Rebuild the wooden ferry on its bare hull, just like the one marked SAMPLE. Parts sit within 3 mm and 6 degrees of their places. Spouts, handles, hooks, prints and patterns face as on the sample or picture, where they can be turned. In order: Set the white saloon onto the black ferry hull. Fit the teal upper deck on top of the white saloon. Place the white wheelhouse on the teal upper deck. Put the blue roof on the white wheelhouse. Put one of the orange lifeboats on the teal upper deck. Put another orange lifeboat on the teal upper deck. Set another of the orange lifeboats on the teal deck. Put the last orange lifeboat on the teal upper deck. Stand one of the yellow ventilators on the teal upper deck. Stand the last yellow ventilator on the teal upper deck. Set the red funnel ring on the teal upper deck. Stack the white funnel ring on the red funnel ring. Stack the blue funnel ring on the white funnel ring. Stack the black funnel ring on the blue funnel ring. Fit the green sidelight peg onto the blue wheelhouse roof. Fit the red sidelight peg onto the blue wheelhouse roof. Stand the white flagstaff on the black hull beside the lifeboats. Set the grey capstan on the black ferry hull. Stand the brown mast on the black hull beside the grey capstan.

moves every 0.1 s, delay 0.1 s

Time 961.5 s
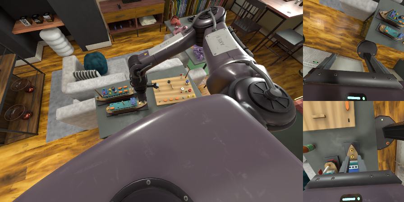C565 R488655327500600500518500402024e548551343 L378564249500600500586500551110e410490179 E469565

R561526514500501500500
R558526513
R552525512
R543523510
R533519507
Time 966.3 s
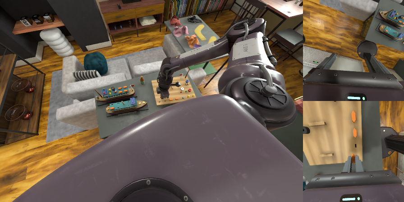C565 R517667338501600500517499401011e579554334 L378564249500600500586500551110e409490179 E469565

R449474504
R445474502
R444475499e449492512
R445478496
R446483494
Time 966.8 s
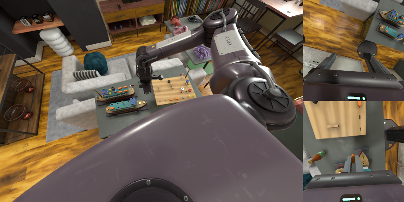C565 R488652340501600500517499401011e557551342 L378563249500600500586500551110e410489179 E469565

R447488491500499501500
R447494488
R447499486
R448504483e444506486
R449506481e446506482
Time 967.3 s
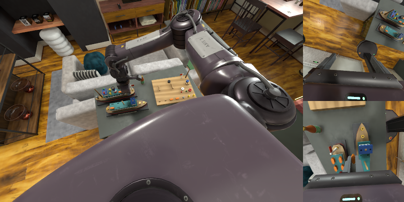C565 R458649334501600499518499402011e529552341 L379563249500600500586500551110e410490179 E469565

R453509479e450509479
R459512479e456512477
R467511482
R475511486
R484510490
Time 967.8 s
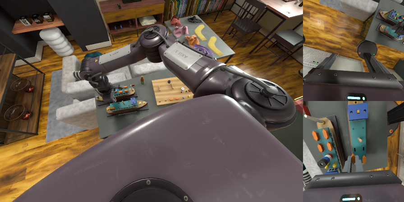C565 R435655324501600499518499402011e505557330 L379564249500600500586500551110e411490179 E469565

R491509493
R496506497
R500504499
R502502500
hold
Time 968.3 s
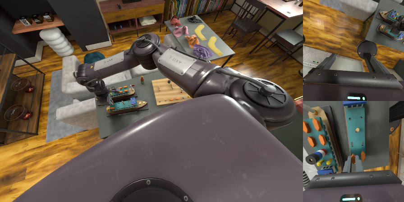C565 R431659322500600500518499402011e499560325 L379564249500600500586500551110e410490179 E469565

hold
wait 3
R503499500
hold
hold
hold
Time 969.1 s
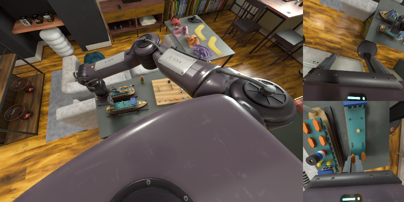C565 R431659322500600500518500402011e499560325 L379564249500600500586500551110e410490179 E469565

R501500499
R501501499
R501502499500500499500
R502503499
R502504499
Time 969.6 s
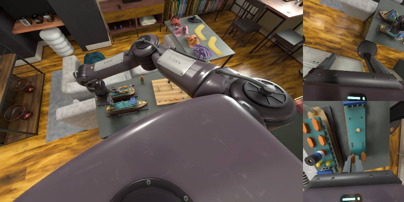C565 R431660322501600500518499402011e498560325 L379564249500600500586500551110e410490179 E469565

R502505500
R502505500
R501505499
hold
R501503499
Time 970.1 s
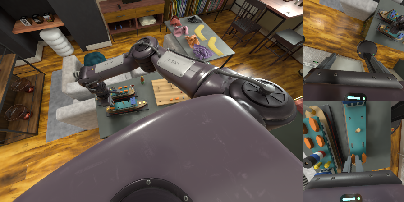C565 R431662322501600500518499402011e497562324 L379564249500600500586500551110e410490179 E469565

hold
hold
R501501499
R502499499500500500510
R502499499500500500507
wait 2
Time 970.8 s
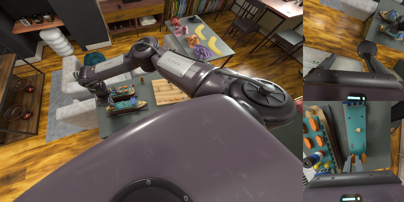C565 R431662322501600500518499402011e498562324 L379564249500600500586500551110e410490179 E469565

hold
hold
R501499500
hold
hold
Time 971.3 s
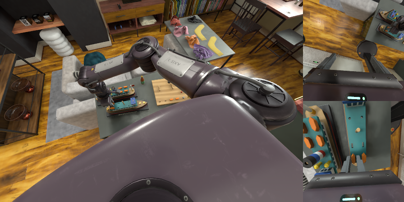C565 R431662322501600500518499402018e498562324 L379564249500600500586500551110e410490179 E469565

hold
R502492499500500501506
R503485499
R506479501
R511476502e509484510
R520475503e513476514
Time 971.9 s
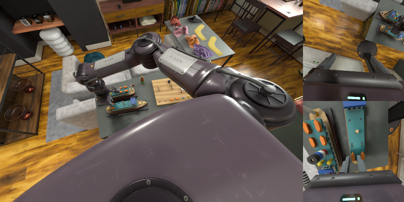C565 R432657322501600500518500402024e500559326 L379564249500600500586500551110e410490179 E469565

R530475504e523477519
R541480506e534483522
R550486507e543493523
R557493509e550499520 Le497499503
R562502509
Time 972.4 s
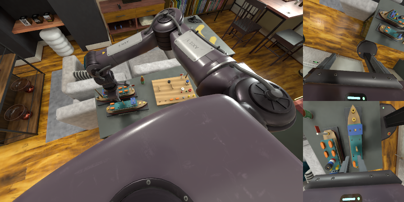C565 R450645325500600500518500402024e517548337 L379563249500600500586500551110e411490179 E469565

R562508509
R562514508
R562517509
R562519509e552503497
R562521509500501500500e554501493
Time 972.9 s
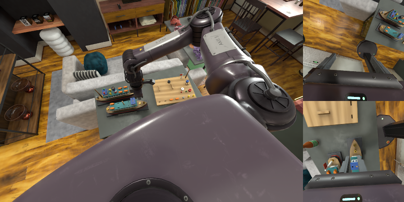C565 R483651330500600500518500402024e548551342 L379564249500600500586500551110e410490179 E469565

R561522510e552504488
R562524509e552504484
R562524509
R557523508
R551522508
